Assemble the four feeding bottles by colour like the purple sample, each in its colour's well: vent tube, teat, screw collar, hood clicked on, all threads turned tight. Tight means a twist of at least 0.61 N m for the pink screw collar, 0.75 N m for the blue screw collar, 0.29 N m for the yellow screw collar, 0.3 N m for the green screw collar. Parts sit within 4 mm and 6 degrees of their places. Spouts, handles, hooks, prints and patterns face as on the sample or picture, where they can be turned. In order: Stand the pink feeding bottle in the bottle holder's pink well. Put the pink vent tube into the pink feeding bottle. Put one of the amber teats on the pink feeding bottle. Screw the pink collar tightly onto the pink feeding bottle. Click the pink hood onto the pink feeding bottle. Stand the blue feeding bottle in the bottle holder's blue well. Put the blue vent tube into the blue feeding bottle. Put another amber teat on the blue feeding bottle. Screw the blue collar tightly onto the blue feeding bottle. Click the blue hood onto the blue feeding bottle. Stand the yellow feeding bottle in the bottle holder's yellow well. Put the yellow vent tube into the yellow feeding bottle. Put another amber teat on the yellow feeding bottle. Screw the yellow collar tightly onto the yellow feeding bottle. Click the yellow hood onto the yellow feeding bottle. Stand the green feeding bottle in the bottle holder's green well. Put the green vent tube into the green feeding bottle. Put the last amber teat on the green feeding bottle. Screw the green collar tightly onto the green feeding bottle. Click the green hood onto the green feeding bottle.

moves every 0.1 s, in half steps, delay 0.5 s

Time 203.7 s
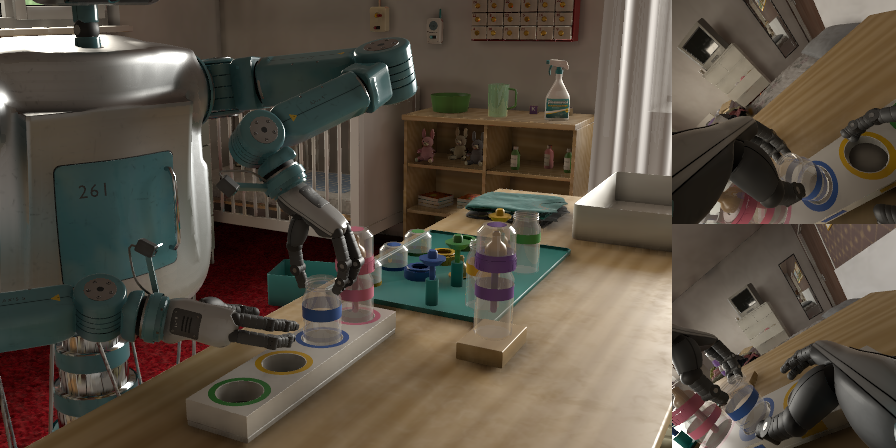C514 R475601506575526560562500422073t515503624i522590626m505590625e356586471 L493592520500600500409500540040t515483625i521427626m504428625e520523580

L525422531500504500500t501501500m500497500e509456562
L545426553500506500500t501499500e516468598
L560450571500510500500e513490624
L568476582500512500500t500499500e509510644
L572496586502512500500
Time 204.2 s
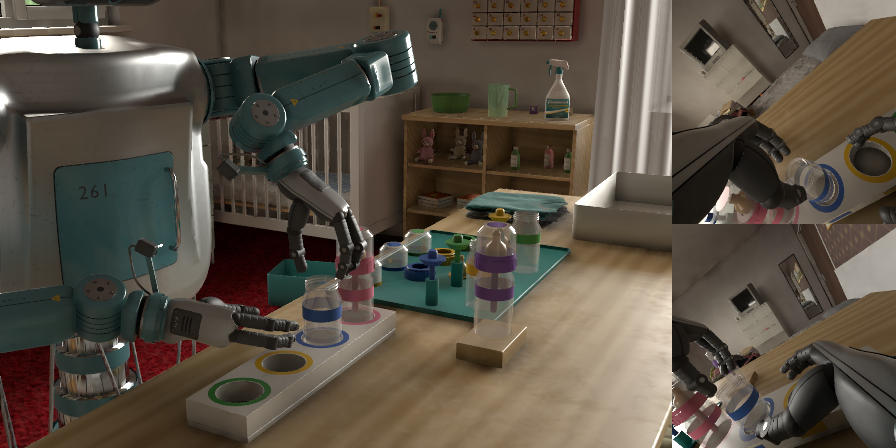C514 R475601506575526560562500422073t515503624i522590626m505590625e356586471 L494584521500600500409500540048t514486625i521423626m504423625e520520581

L574508586502512500500
L574518586500512500500
L572524586500512500500
L570528584500512500500
L570534582500512498500
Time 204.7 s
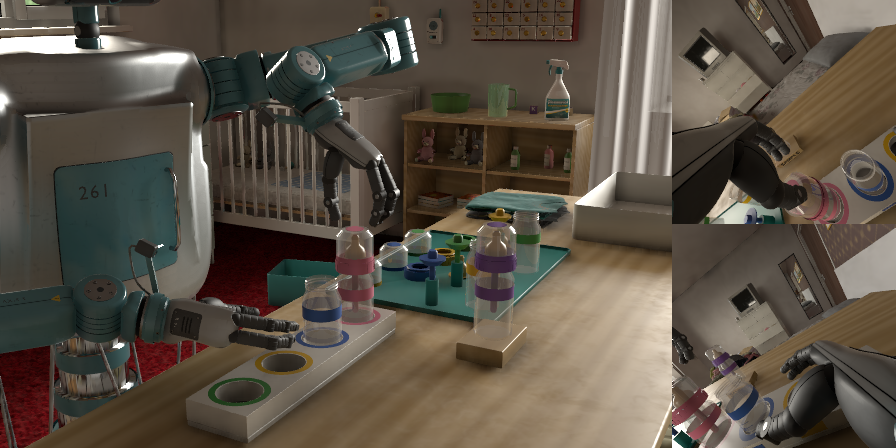C514 R475601506575526560562500422073t515503624i522590626m505590625e356586471 L507571537500600500412500548049t515486625i521421626m504421625e523515608

L566540578500512498500
L560546571502510500500
L545548553502506500500
L527544533e475518521
L514534516500502498500
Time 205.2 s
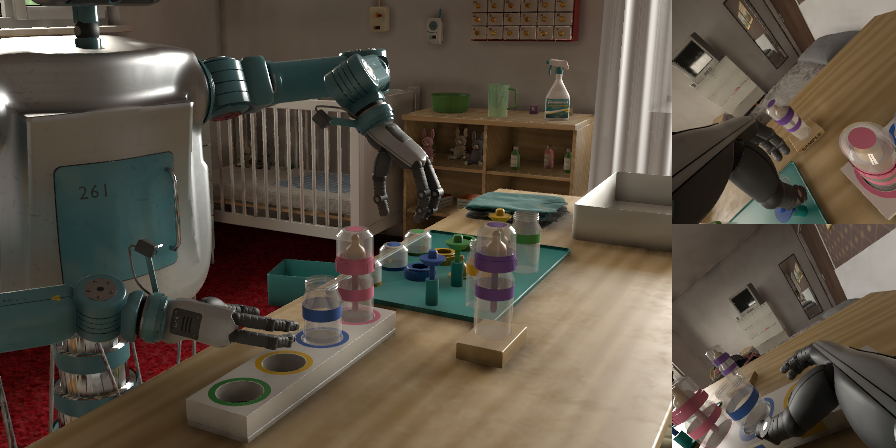C514 R475601506575526560562500422073t515503624i522590626m505590625e356586471 L527577559499600500418500557049t515486625i521421626m504421625e514529644

L506524506
L502514502500500500500
L500504500
hold
hold
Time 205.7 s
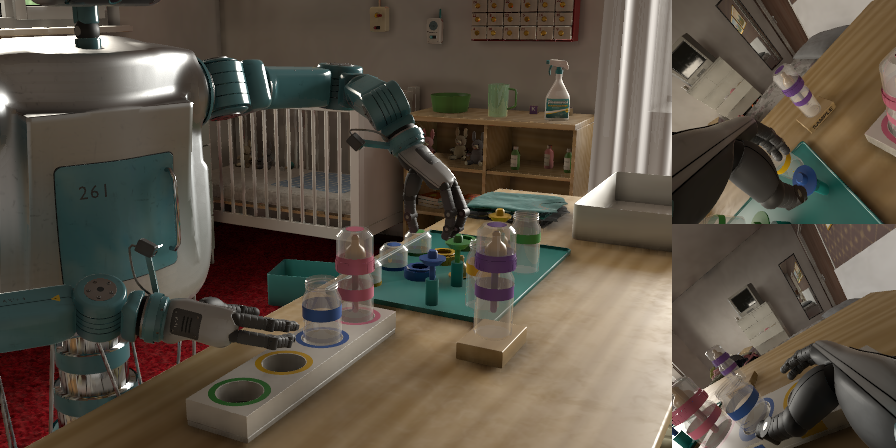C514 R475601506575526560562500422073t515503624i522590626m505590625e356586471 L538588573500600500422500562049t515486625i521421626m504421625e502536659

hold
L500506500t500494500i500506500m500506500
L500512500t500489500i500512500m500511500
L500514500t500488500i500512500m500512500
L500514498t500497499i500502499m500501499
L498514500t500492498i500505498m500502499
L498512500t500497500i500502500m500503500
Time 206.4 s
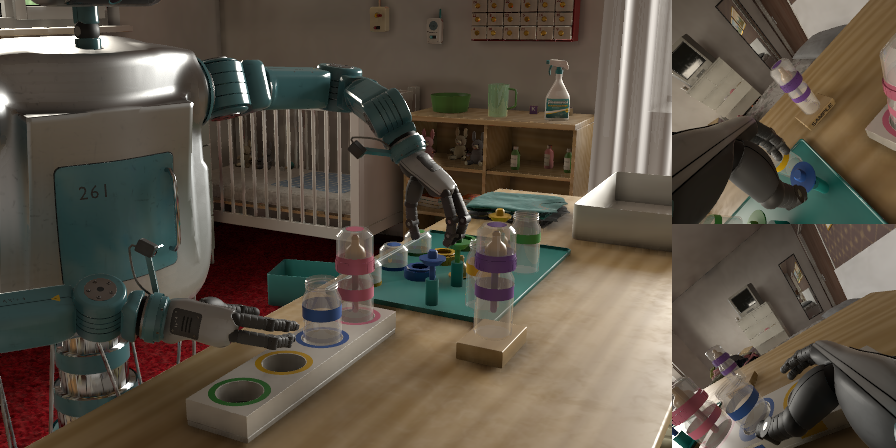C514 R475601506575526560562500422073t515503624i522590626m505590625e356586471 L539591574500600500422500563049t515486625i521421626m504421625e501537660

L500510500t500498500i500503500m500502500
L500510500t501494499i500505500m500503500
L500510500t500501500i500499500m500500501
L500508500t500495499i500503499m500502499
Lt499502501i500498500m500501500
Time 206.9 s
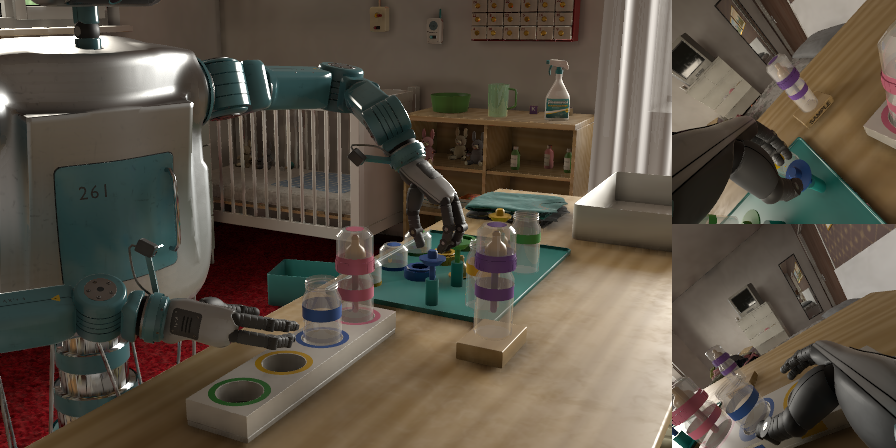C514 R475601506575526560562500422073t515503624i522590626m505590625e356586471 L539594574500600500422500563029t515475624i521432625m504430625e501537660

Lt500498500i500502500
Lt501493498i500505499m500503499
Lt500502501i500498501m500500501
Li500497501
Lm500499501
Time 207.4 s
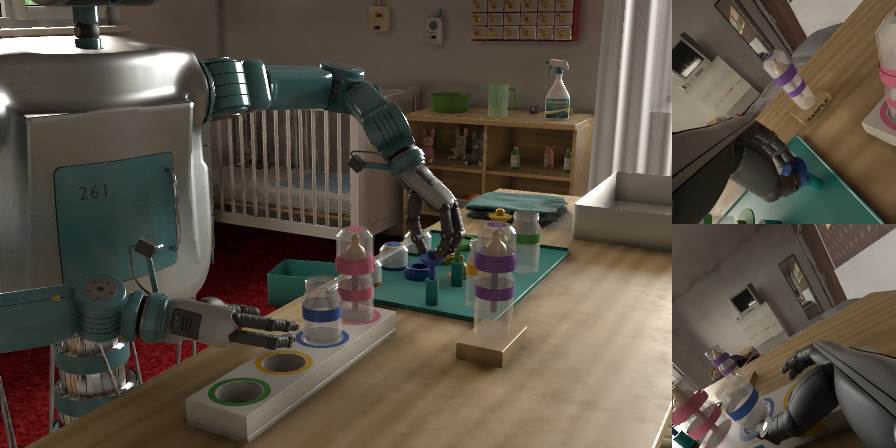C514 R475601506575526560562500422073t515503624i522590626m505590625e356586471 L539597574500600500422500563021t515470623i521436625m504433625e502537659

hold
Lt500501500
hold
hold
hold
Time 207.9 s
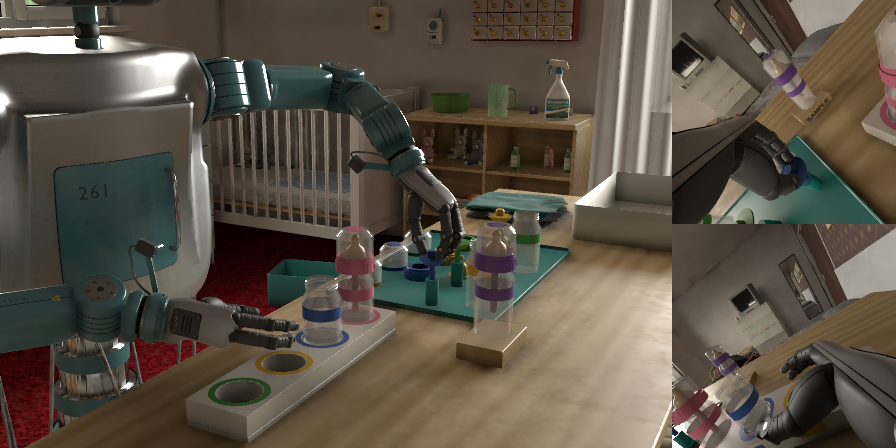C514 R475601506575526560562500422073t515503624i522590626m505590625e356586471 L539597574500600500422500563021t515471624i521435625m504435626e502537659

hold
hold
hold
hold
hold
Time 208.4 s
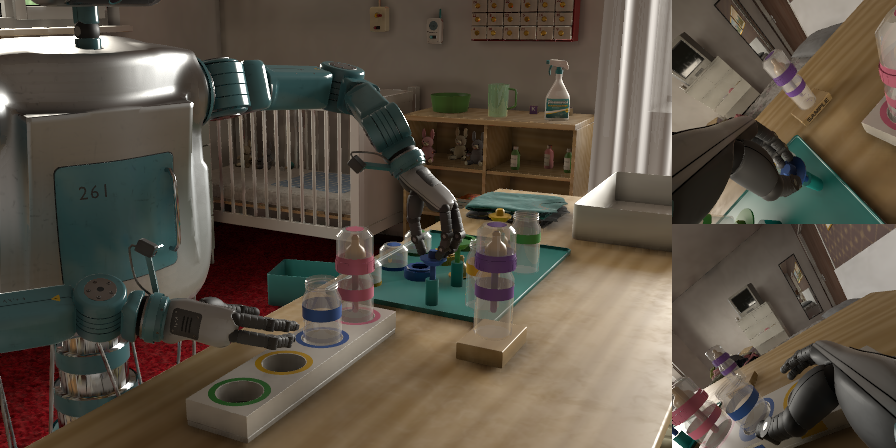C514 R475601506575526560562500422073t515503624i522590626m505590625e356586471 L539597574500600500422500563022t515472625i521435625m504435626e502537659

hold
hold
Lt500496500i500503500m500503500
Lt500494500i500505500m500506500
Li500506500
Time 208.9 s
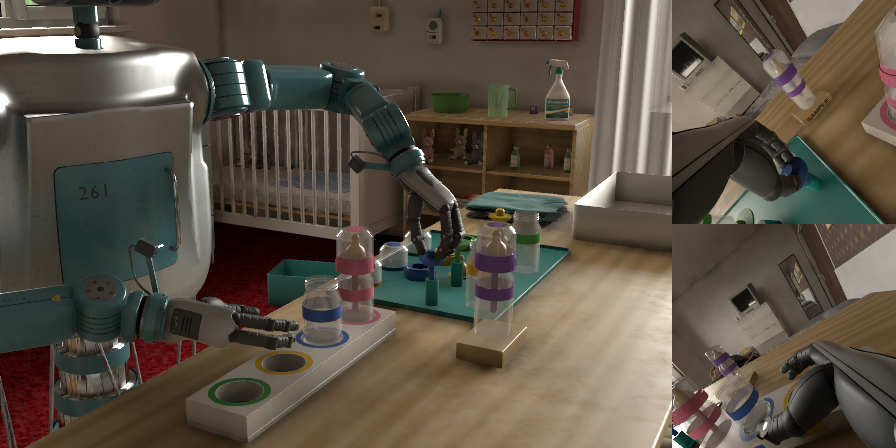C514 R475601506575526560562500422073t515503624i522590626m505590625e356586471 L539597574500600500422500563022t515472625i521435625m504435626e502537659

Lt500495500i500506500m500506500
Lt500497500i500506500m500506500
Lt500498499i500502499m500501499
L500502500t501493497i500503498m500501498
Lt501488496i499504498m500502498
